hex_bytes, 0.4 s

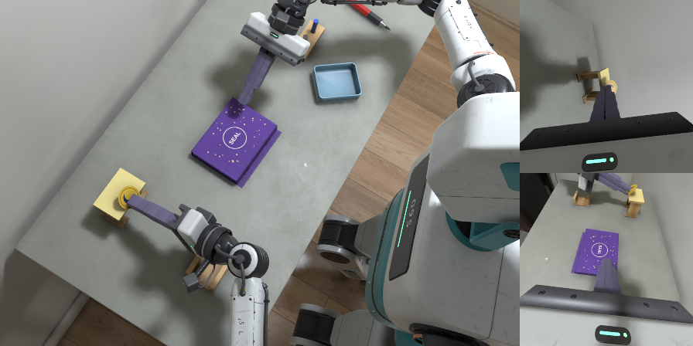R 65 1066 546, -38 71 -59, -84 1 55, 0. L -143 1058 307, -81 32 48, -27 -95 17, 0. Base. Camera 1940, 8 94 33, 100 -9 0

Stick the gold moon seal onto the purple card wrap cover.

800800800800800800FEF7FE965788800800800FF3800800800
